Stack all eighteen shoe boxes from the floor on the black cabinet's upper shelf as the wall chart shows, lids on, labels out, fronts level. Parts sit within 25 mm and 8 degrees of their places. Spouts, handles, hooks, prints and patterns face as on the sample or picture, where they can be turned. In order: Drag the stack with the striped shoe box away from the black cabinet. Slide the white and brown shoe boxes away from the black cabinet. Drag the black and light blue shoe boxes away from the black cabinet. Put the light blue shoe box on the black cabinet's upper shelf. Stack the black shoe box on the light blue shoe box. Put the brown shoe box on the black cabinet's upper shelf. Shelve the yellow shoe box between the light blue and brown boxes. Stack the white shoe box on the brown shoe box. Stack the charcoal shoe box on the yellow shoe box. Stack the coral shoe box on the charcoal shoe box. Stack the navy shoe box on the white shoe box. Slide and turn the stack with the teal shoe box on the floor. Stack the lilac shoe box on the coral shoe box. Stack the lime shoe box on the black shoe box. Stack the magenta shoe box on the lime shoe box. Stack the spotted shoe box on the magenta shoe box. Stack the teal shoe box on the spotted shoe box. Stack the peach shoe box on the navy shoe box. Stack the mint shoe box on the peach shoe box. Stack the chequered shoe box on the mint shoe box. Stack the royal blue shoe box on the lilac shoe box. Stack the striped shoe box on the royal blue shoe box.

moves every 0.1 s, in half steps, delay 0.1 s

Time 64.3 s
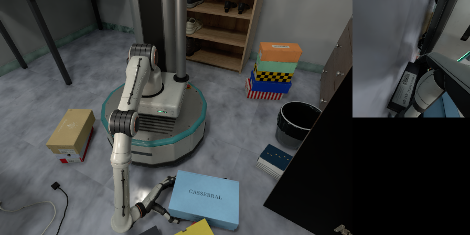C543 R495755362592539499501500600136t523473668i529660670m506662670r482664663l460655641e446640388

Rt500526507r500497501l499502499
hold
hold
Rl499500500
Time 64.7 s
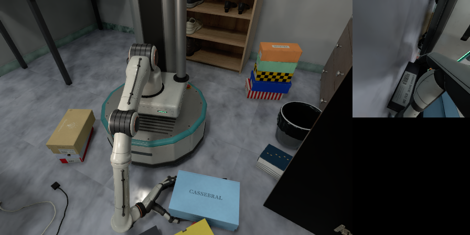C543 R495755362592539499501500600136t523473668i529660670m506662670r482663663l461652643e446640388

B498499502
B496499504
B495498505
B494498505
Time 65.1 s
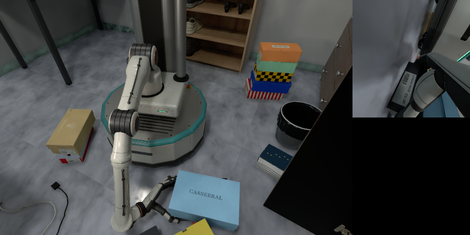C543 R495755363592539499501500600136t523473668i529659670m506662670r482663663l460652643e446640388

B493497507
B492497508
B491497508
B490497509
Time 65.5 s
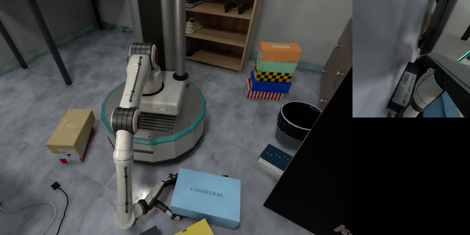C543 R497755366592539500500500600136t523473668i529659670m506662670r482663663l460652643e447640391

Rt499525506m500490502r500497501 B490496509
B490496509
B491497509
B491497510
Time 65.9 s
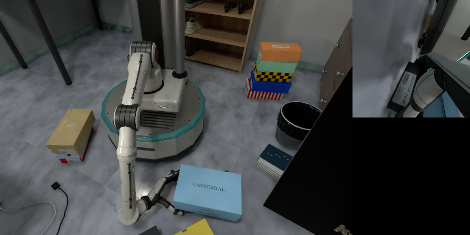C543 R499755372592539502497500600136t523473668i529659670m505662670r482663663l460652643e449640395

B491497509
B491497508
B493497507
B494497506
